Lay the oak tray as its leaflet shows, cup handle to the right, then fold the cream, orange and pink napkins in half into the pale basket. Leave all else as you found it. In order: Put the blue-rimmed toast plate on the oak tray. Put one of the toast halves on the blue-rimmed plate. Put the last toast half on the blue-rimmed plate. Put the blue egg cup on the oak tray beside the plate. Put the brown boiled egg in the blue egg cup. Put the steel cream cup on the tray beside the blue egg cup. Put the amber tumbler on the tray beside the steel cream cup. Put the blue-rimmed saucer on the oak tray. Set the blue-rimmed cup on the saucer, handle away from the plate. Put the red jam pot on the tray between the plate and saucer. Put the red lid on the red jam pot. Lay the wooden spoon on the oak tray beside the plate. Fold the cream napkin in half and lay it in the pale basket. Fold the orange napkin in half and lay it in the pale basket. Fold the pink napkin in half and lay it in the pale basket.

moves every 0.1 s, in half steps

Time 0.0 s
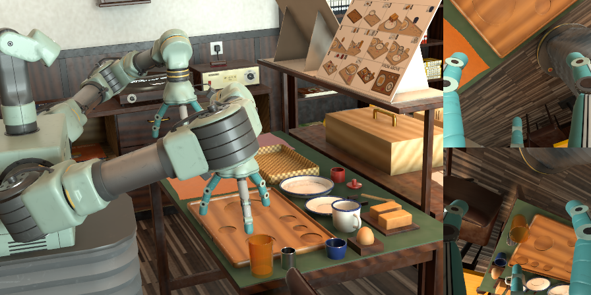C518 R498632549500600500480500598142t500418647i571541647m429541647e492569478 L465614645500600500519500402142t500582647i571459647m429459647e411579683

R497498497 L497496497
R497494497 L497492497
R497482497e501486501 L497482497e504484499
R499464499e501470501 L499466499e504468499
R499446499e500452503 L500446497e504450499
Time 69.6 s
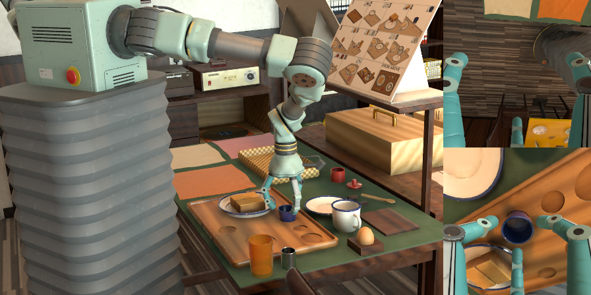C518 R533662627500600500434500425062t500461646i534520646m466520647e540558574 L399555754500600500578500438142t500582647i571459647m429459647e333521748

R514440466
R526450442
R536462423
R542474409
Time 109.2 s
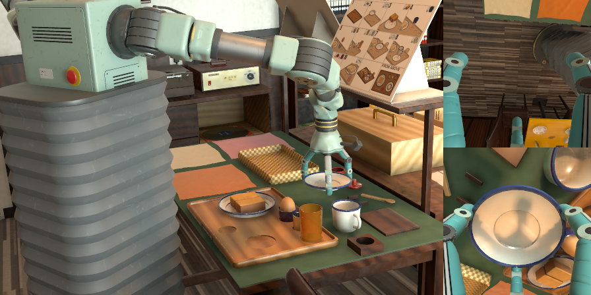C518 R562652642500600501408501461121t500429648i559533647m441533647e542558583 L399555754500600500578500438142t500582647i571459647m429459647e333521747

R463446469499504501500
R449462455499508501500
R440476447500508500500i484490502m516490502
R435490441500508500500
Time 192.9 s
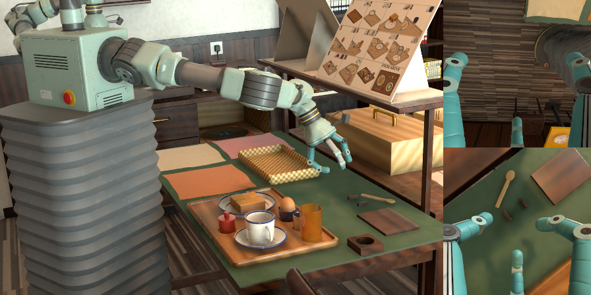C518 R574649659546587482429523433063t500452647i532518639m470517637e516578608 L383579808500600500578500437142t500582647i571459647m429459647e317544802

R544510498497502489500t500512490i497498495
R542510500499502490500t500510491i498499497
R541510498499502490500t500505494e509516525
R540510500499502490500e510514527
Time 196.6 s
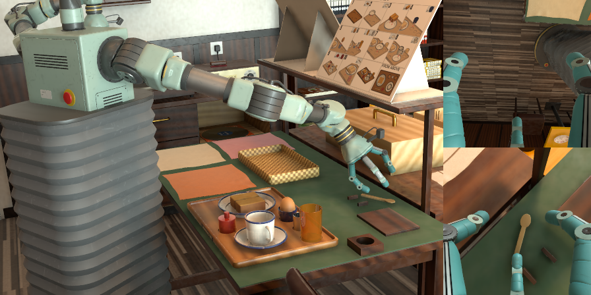C518 R603661656557579479426539445089t500447647i546526646m455526646e520590625 L383579808500600500578500437142t500582647i571459647m429459647e317544802

R501496490508510494500
R501496490508510494500
R503496491508510494500
R501496490510510496500
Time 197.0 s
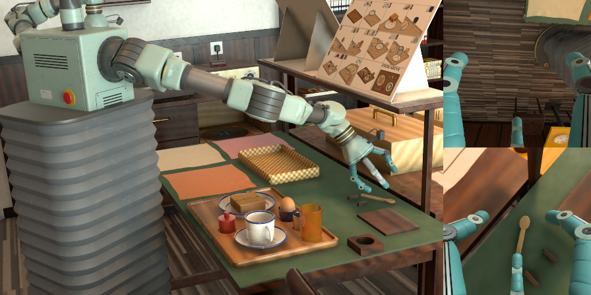C518 R604661655558579480424543451089t500447647i546526646m455526646e519590624 L383579808500600500578500437142t500582647i571459647m429459647e317544802

R501496490510510496500
R501496490510510496500
R501496493508510494500
R501496493508510494500
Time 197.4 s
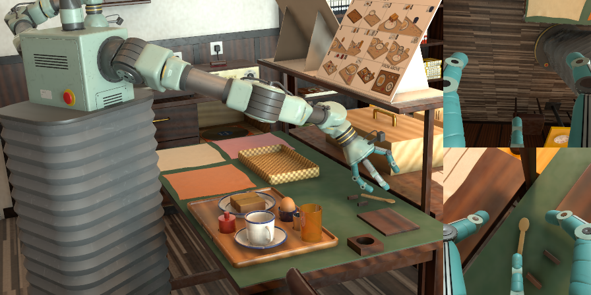C518 R605661654559578481423548458089t500447647i546526646m455526646e519590622 L383579808500600500578500437142t500582647i571459647m429459647e317544802

R500496494507508496500
R500496494506506497500
hold
hold
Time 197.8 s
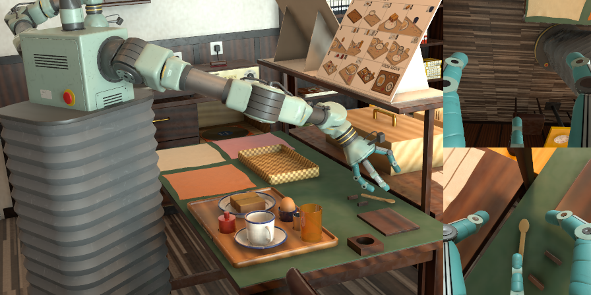C518 R605660653560578481422550462089t500447647i546526646m455526646e519590622 L383579808500600500578500437142t500582647i571459647m429459647e317544802

hold
R499500499
R499502499
R497506500
R497508500
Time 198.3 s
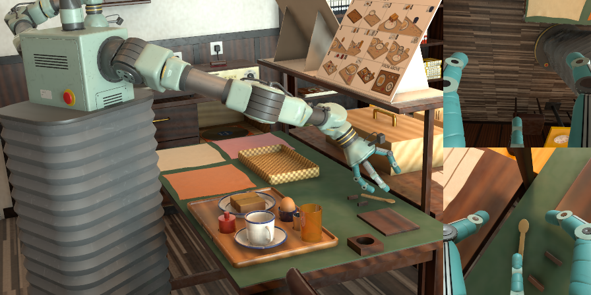C518 R605661653560578481422550462089t500447647i546526646m455526646e519590622 L383579808500600500578500437142t500582647i571459647m429459647e317544802

R497510500
R499510499
R499510499
R497510497
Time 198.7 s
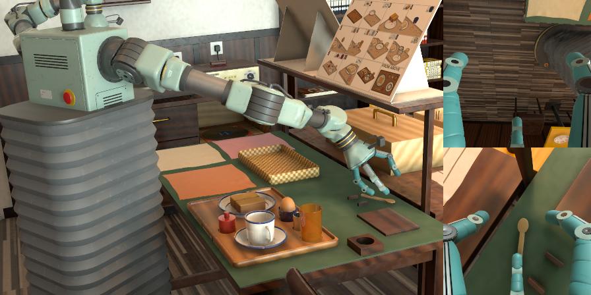C518 R605663653560578481422550462089t500447647i546526646m455526646e519591623 L383579808500600500578500437142t500582647i571459647m429459647e317544802

hold
R499504499
R499504499
R499502499m498502500
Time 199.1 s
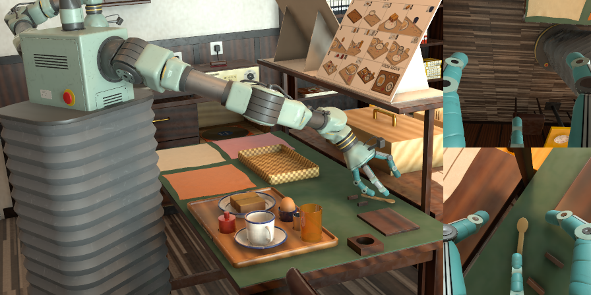C518 R605664653560578481422550462088t500447647i546526646m456525646e519592623 L383579808500600500578500437142t500582647i571459647m429459647e317544802

Rm498502501
Rm497503501
hold
Rm496503501
R497502500m496504500
R494502503
R490502507m495504500
R486502511m494505500
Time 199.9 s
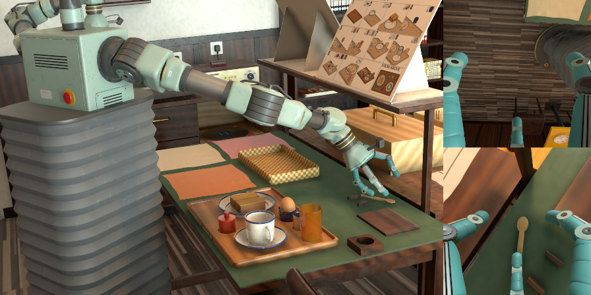C518 R605664653560578481422550462088t500447647i546526646m457525646e518592623 L383579808500600500578500437142t500582647i571459647m429459647e317544802

R482500516
R480500517
R476500521m493506500
R473502524m492506500
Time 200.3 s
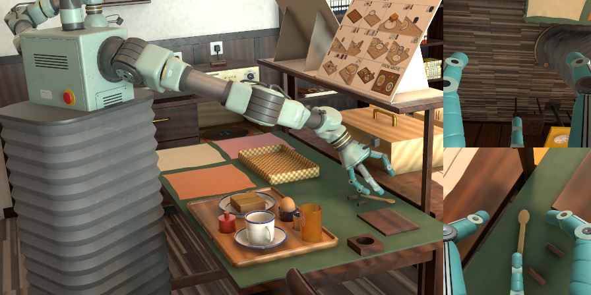C518 R602664656560578481423550462088t500447647i546526646m456525646e518592623 L383579808500600500578500437142t500582647i571459647m429459647e317544802

R475502523e504496507
Rm491507500e504496507
hold
hold
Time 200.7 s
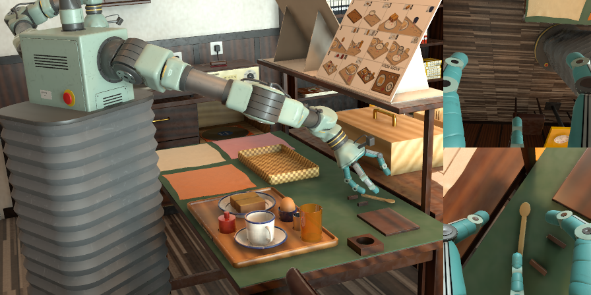C518 R599664659560578481423550462088t500447647i546526646m456525646e519591623 L383579808500600500578500437142t500582647i571459647m429459647e317544802

Rm490507500
Rm490508500
Rt500504500i496498500m500501501
R496500501501504499500t500512496i489494496m510495494
R494498503503508500500t500512496m510494494
R496492501507514499500t500512493i489494492m510494492
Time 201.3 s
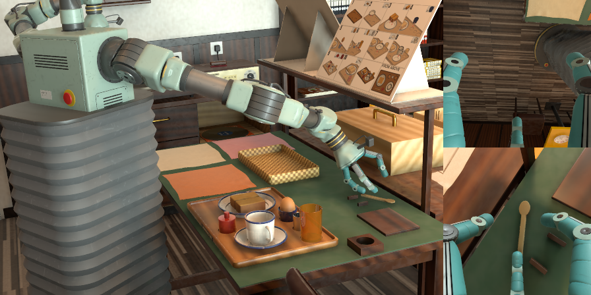C518 R599665659560578481422551463070t500457644i538521644m464521643e519591623 L383579808500600500578500437142t500582647i571459647m429459647e317544802

R494488503510516499500t500511491i488493489m512493490
R493490501510518499500t500513490i489494490m511494492
R493492501510520499500i491495494m510494494
R494494503510522499500i492495498m508496498
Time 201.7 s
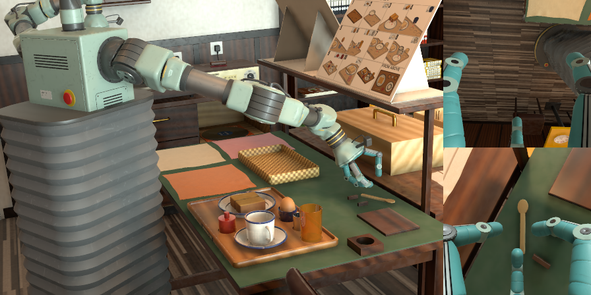C518 R598664659558579479419553473041t500471633i525514633m476514633e519591623 L383579808500600500578500437142t500582647i571459647m429459647e317544802

R494496503511524497500i495497499
R497498503511524497500t500502500i495497500m504498500e504502518
R496500501511522497500t500505500
R499500501511522497500t500503500i499500500m500499500
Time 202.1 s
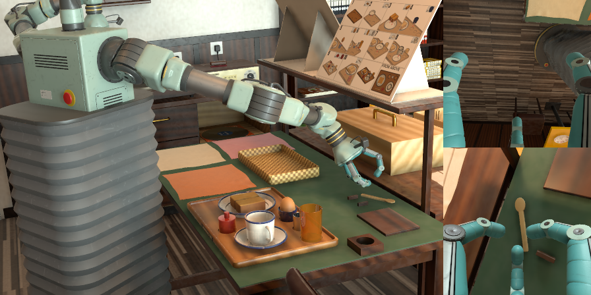C518 R598663660556579477417555488030t500474633i519511633m481511633e520591625 L383579808500600500578500437142t500582647i571459647m429459647e317544802

R497502500511522497500t500504499i498499498m503498498
R499502501511522497500t500502500i499500500m500499500
R497502503510522499500t500501499i498499499m502499499e504502518
R497504503510522499500t500502499i495497498m504498498
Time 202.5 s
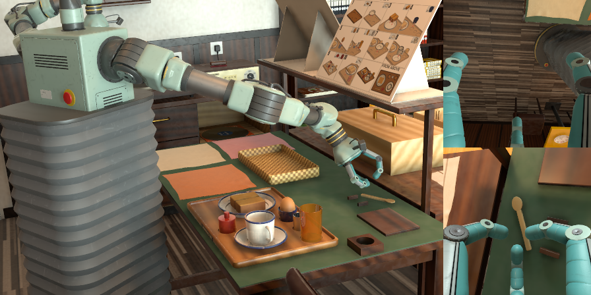C518 R597664660554580475417556501026t500478632i518510632m482510632e520592627 L383579808500600500578500437142t500582647i571459647m429459647e317544802

R497504503511522497500t500501500i499500500m501500500e510490521
R497504500513522499500t500501501i501501501m499501501
R499502501513522499500e509488520
R499504499511524500500i502501501m498501501
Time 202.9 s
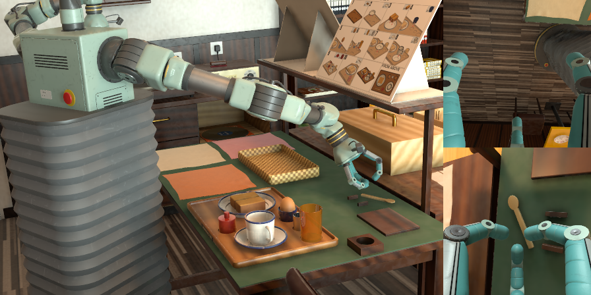C518 R597665660552581473419557515024t500479632i517510632m483510632e521590629 L383579808500600500578500437142t500582647i571459647m429459647e317544802

R499506501510524499500
R499504501511522497500
R499506499511522497500
R499508499513522499500
